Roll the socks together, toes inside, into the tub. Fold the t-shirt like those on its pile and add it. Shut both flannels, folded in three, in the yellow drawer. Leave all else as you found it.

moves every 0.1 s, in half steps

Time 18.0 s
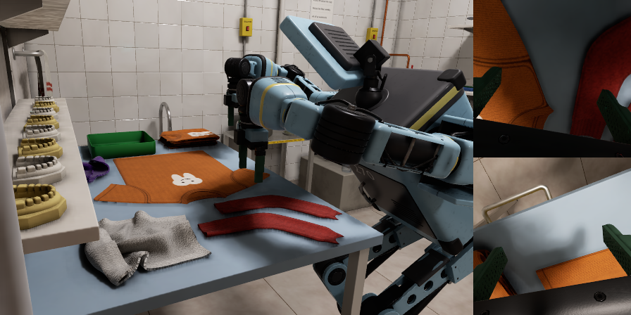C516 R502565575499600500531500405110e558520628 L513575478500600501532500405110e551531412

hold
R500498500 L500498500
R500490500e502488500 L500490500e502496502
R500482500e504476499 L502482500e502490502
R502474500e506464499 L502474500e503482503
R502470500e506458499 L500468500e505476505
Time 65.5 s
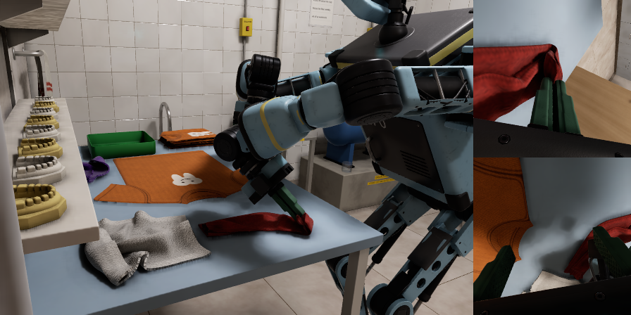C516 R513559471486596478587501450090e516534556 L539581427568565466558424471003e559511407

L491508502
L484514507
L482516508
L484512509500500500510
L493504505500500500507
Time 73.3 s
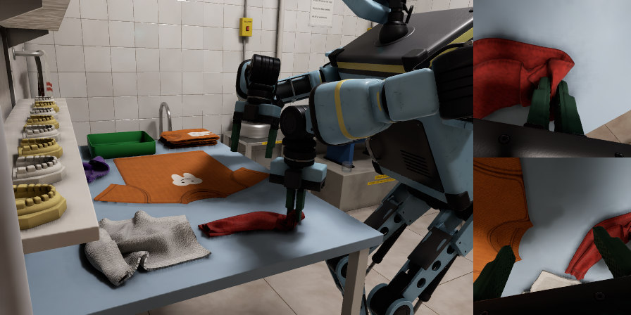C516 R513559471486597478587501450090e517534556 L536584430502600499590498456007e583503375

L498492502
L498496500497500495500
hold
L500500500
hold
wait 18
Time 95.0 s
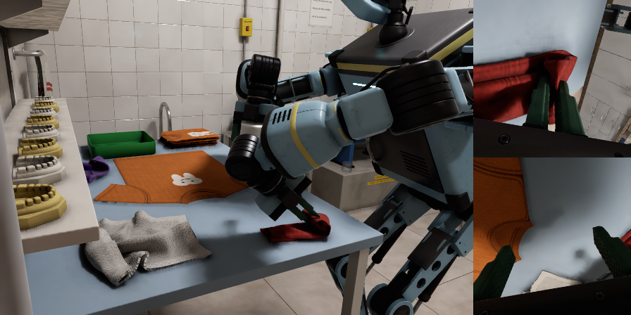C516 R513559471486596478587501450090e516534556 L546583427571568521565426519009e570511388

L495504497501488496500
L504496501500494498518
L507492504
L506490501500500502500
L494486499496500507500
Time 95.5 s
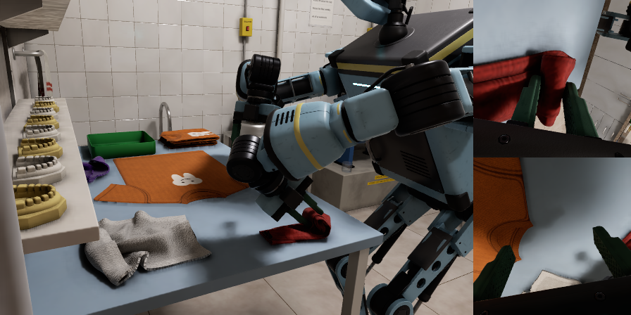C516 R513559471486596478587501450090e516534556 L546582427570567523564426521027e572511386

L483482494495500515504
L477478493494500517500e502466498
L479478493494500517504
L488480497494502519500
L502484500491500523504
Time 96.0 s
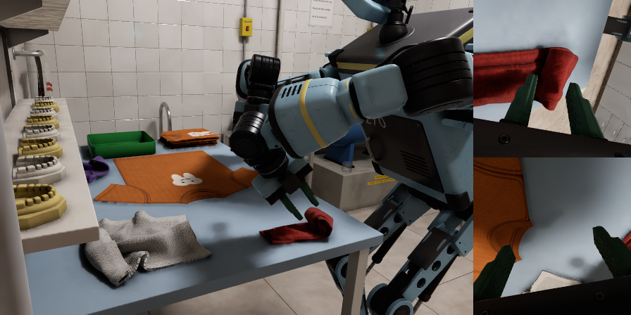C516 R513559471486597478587501450090e517534556 L542577426558580519576439525039e574503385

L508484502491500523500
L510484502493500523505
L509486504493500523500
L508484502493500523504
L508484502493500523500
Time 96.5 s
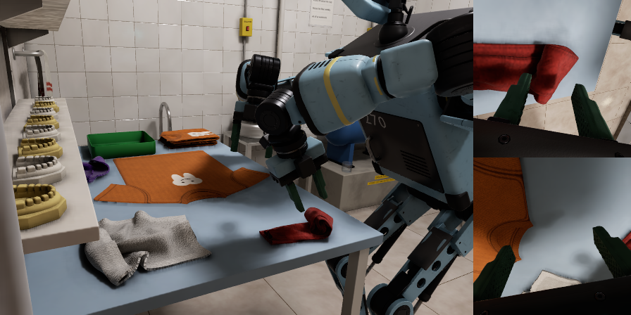C516 R513559471486596478587501450090e517534556 L544572426539591513587459528048e581495378

L507484504493500523505
L507484504491500521500
L508484502493500521500
L506490501495500513500
L502498500499500504500
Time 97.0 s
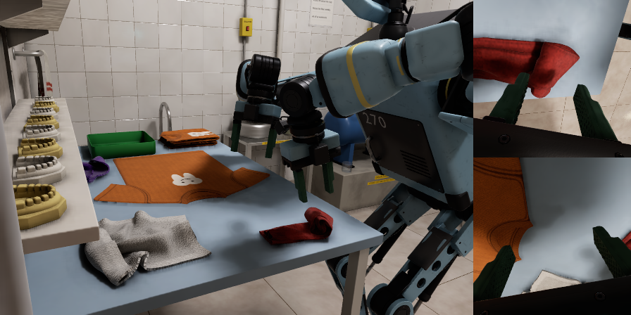C516 R513559471486596478587501450090e517534556 L546569427523597507592476530053e588489375

hold
hold
L510506500496500511503e511486498
L518512502491500523505e522482490
L523514505490500528500e528498482
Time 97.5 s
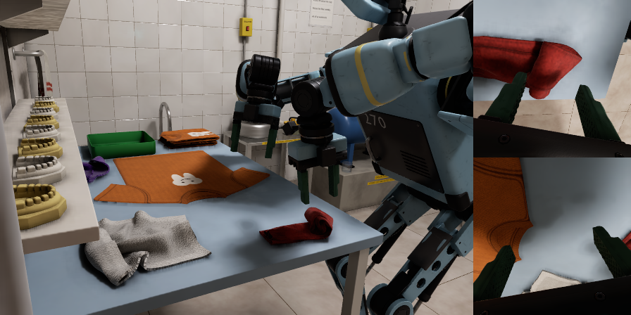C516 R513559471486596478587501450090e516534556 L548570427512599504594487531058e590487374

L522514505490500528500e527512477
L522514505490500528500e522512482
L522512505490500528505e519502488
L522512505490500528500
L520514504492500527500e513514488
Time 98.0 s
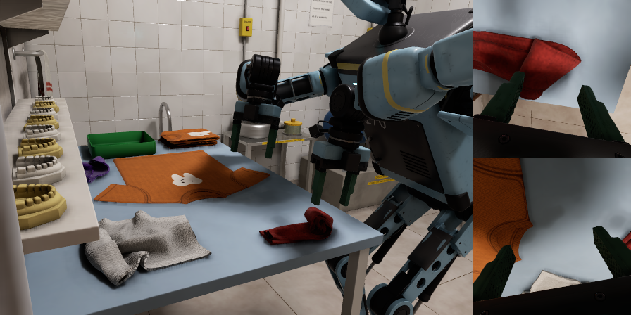C516 R513559471486596478587501450090e516534556 L554574429485599494594516531063e596489370

L510522502496500518500e504534489
L500532500498500510500e496538491
L494538499497500505500
L495536497497500503500
L495528497
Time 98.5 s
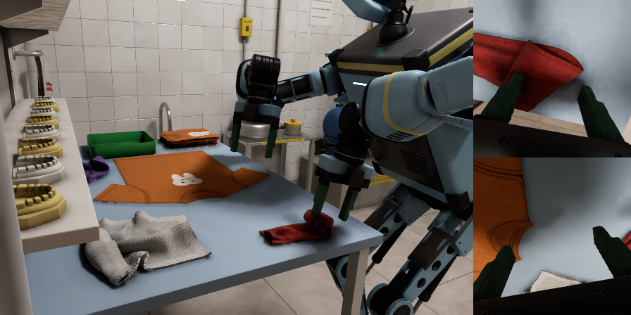C516 R513559471486597478587501450090e517534556 L554583428477597492592524530063e595497368

L496520499
L498518500
L498516500
L498510500
hold
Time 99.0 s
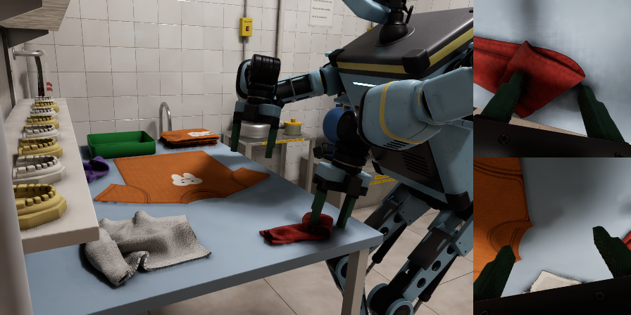C516 R513559471486596478587501450090e517534556 L554586428477597492592524530063e593500368

hold
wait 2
L497502497500500502493
L495502497499500504486
L493502496499500506500
L492502498499500506490
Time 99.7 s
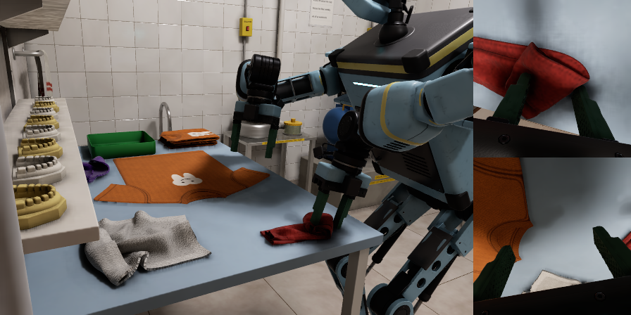C516 R513559471486596478587501450090e517534556 L552586428474596491591528530042e594500368

L492502498499500504490
L494502499497500503493
L495504497497500505500
L495504497499500506494
L493504496499500504500
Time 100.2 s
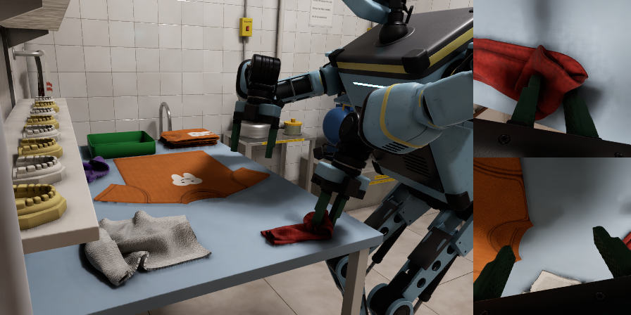C516 R513559471486596478587501450090e517534556 L551586427469594490590533529027e594501368

L494504499500500502494
L494504499500500502500
L495506497500500502492e496500501
L493506496497500503500e496500501
L495508497498500502493e493504503
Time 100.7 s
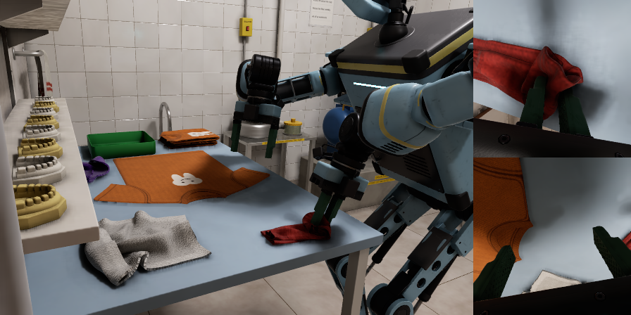C516 R513559471486596478587501450090e517534556 L549586427466593488589536529013e593501368

L495508497500500502500e496504499
L495508495500498502494e498502502
hold
L498508498500500500495
L498508498500500498495
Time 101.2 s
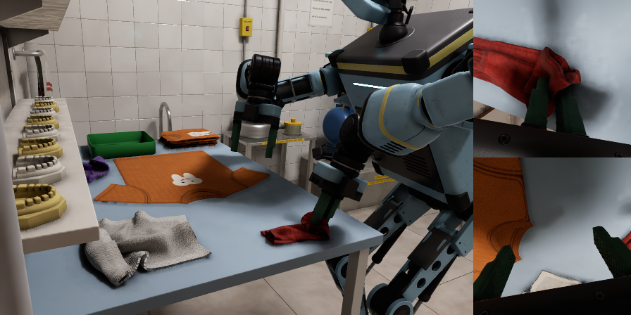C516 R513559471486596478587501450090e516534556 L548586427464592488588538529010e593501368

L498508498501500496495
L498502498503500488500
L498496498506500481500
L496492499507500475500
L498488500507500475500
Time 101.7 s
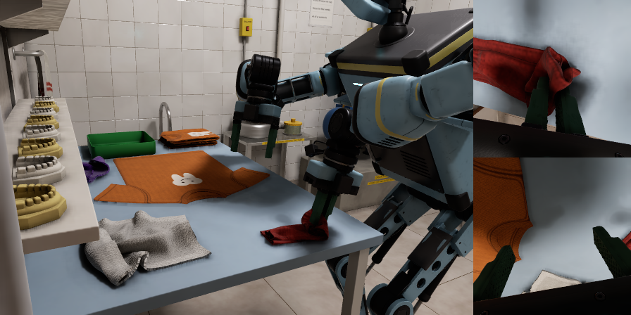C516 R513559471486596478587501450090e516534556 L548584426478597492592524531010e593498369

L498486502509500475500
L498484502509500477500
L498488502505500485500
hold
hold
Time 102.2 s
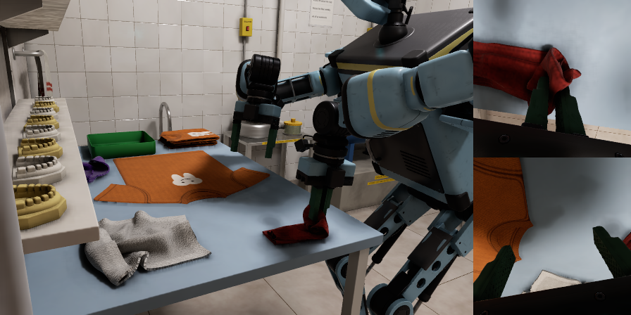C516 R513559471486596478587501450090e516534556 L547582426491599496594510532010e592496370

hold
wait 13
L498498500504500489500
L494496499507500479500e488498508
L492496498510500473500
L492494498510502473500
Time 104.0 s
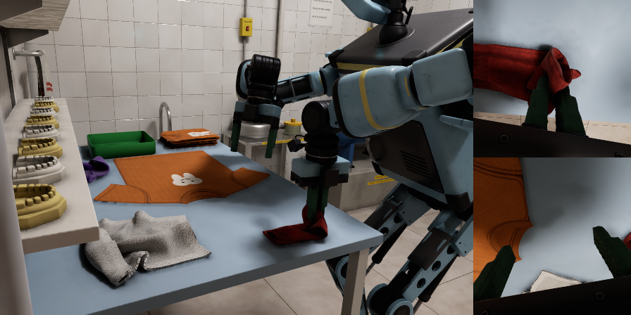C516 R513559471486597478587501450090e516534556 L546581426503600501595497532010e590496371

L492494498510502473500
L492492498508500473500
L492494498508500473500e473504519
L490494500510500473500
L490496500510500473500
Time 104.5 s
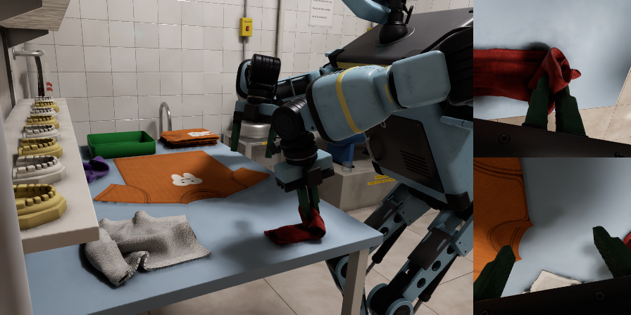C516 R513559471486596478587501450090e517534556 L544579426527596509591471530010e584498375

L488498497509500475500
L486498497507500477500
L487500495507500477500
L487500495507500477500
L487502495507500475500
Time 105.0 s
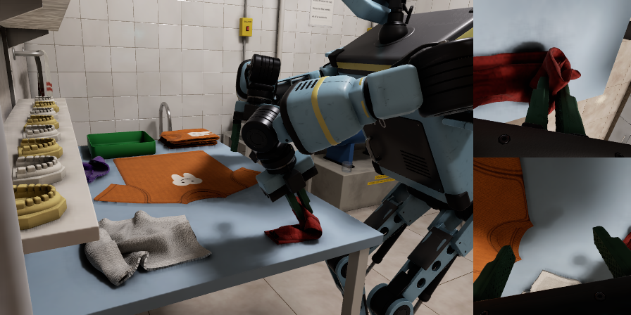C516 R513559471486597478587501450090e517534556 L540579425548586516582450527010e577504381

L482508496507500475500
L481512494510500473500
L479516493510500473500
L481516494507500475500
L488508497503500484500
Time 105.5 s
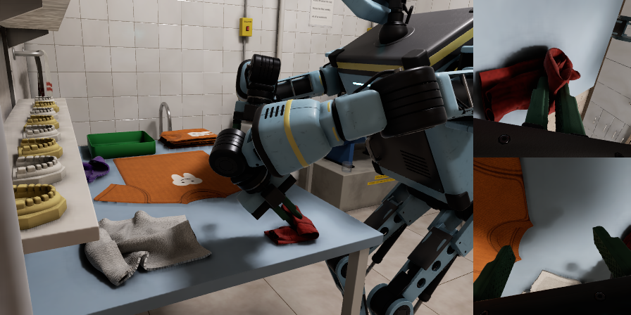C516 R513559471486597478587501450090e517534556 L535582423567571522567429522009e568514392

L496502499
hold
hold
hold
hold
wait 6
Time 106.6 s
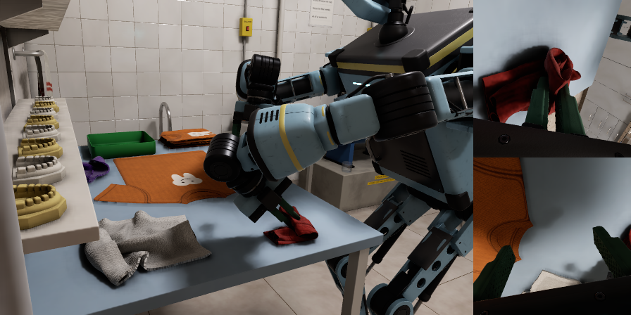C516 R513559471486596478587501450090e517534556 L535582423569569522566428522009e567515393

hold
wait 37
L491506496502500498500
L483508494503500497510
L490504498501500496505
L502496502500500500512
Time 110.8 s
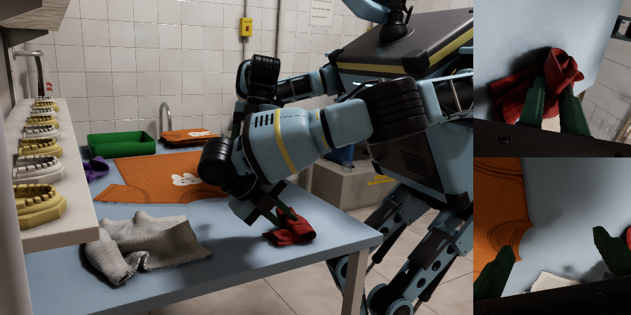C516 R513559471486597478587501450090e517534556 L533583423570568523564426522015e565518396

L508492502
L504490499500500502509
L493486496496500507500
L481480494495500515500
L477476493494500519500
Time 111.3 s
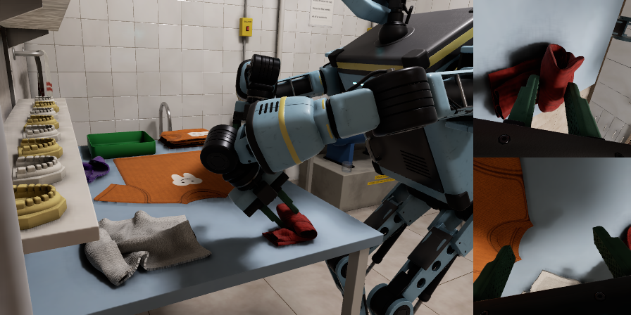C516 R513559471486596478587501450090e517534556 L531579422564574521570433524031e567513393

L479478493494500519507
L490480498493500521500e515462479
L504482501491500523506e525456469
L510484502491500523500e529456467
L512484503493500523506e529466467
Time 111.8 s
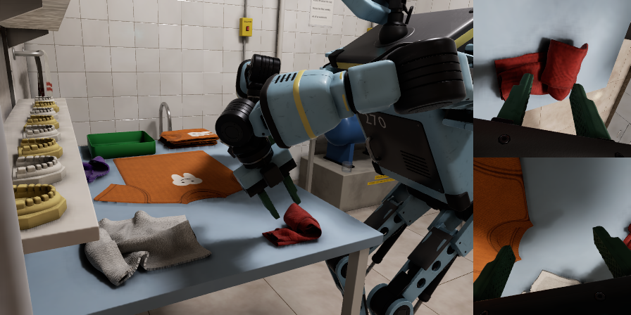C516 R513559471486597478587501450090e516534556 L530574422548587515582450528049e572503387

L510484502493500523500e534470466
L510480502493500523505e530468474
L509482504493500523500
L511484504493500521506
L510480502493500523500
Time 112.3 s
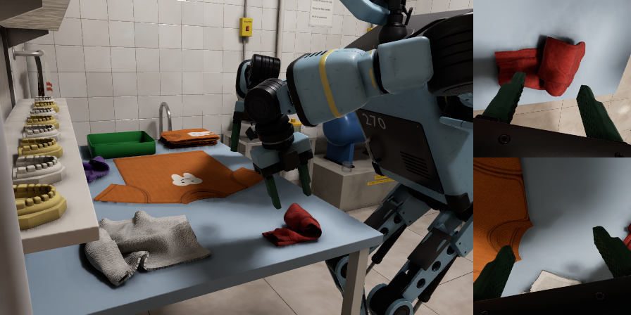C516 R513559471486596478587501450090e516534555 L533569423528596509591471530061e580495380

L508484502491500521500
L504490501495500513500
hold
hold
hold
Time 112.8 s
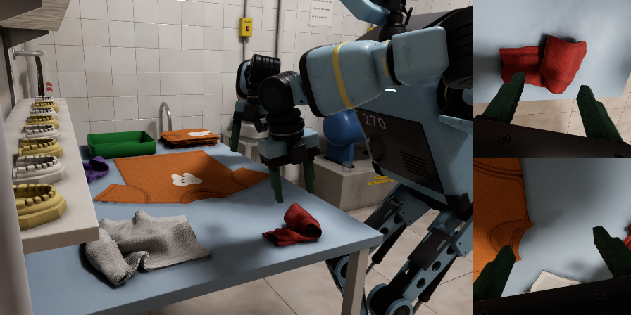C516 R513559471486597478587501450090e516534555 L534568423520598507593479531061e584492377

hold
hold
L515508505495500513503
L528516510490500528505
L536518512486500536500
L536518514488500536503
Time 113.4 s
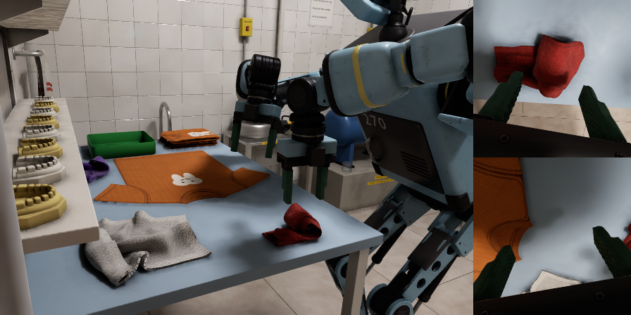C516 R513559471486596478587501450090e516534555 L540571425499600499595501532069e589490373

L534518513489500534500e528488484
L530518513489500532500e516492491
L519524508493500523500e505504495
L503534503498500510500e494512499
L494538499499500504500
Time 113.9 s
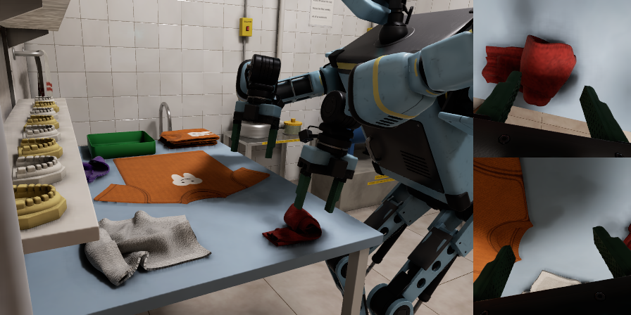C516 R513559471486597478587501450090e516534556 L545578427479598493593522531069e593490371

L494538499497500503500
L498532498
L498526498
L497522497
L498520500e497522497
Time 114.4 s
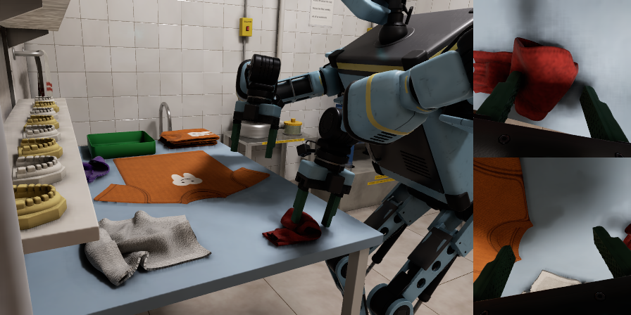C516 R513559471486596478587501450090e516534556 L544585427478597492592524531069e590495372

Le501518494
hold
L498502500
hold
L498502500500500500492
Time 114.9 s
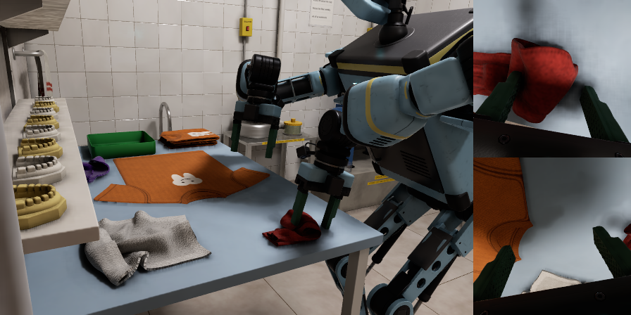C516 R513559471486596478587501450090e516534556 L544586427478597492592523531068e590497371

L496502499500500502500
L494502499499500506492
L493500496499500506500
L493502496499500506490
L491502496499500506490
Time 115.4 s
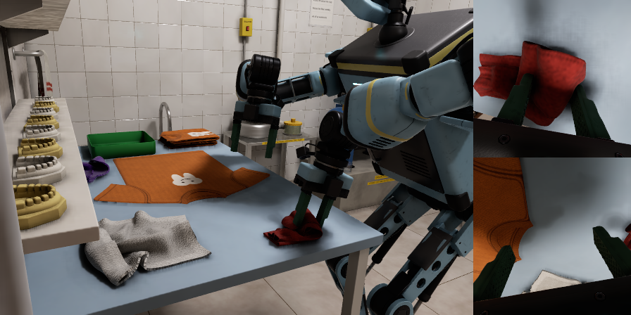C516 R513559471486596478587501450090e516534556 L542586426473596491591528530043e590498371

L492502498499500506493
L490502498499500506500
L493502496497500503494
L493502496497500503500
L492504498499500504492
